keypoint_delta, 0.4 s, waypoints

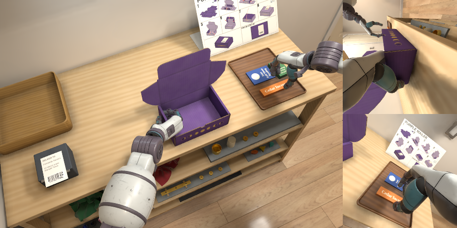R 397 926 751, -2 100 0, -40 -1 92, 55, tips 21 20 153, 30 95 155, 6 95 154. L -79 966 603, -33 55 77, -92 -1 -39, 4, tips 22 -45 153, 29 -70 154, 6 -70 154. Base. Camera 1808, -4 84 54, 100 5 0

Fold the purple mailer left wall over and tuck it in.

R501502502502500495498500504t500500500i500500500m500501500 L501501502504500502496500498t502483494i500510496m500506497 B500500500
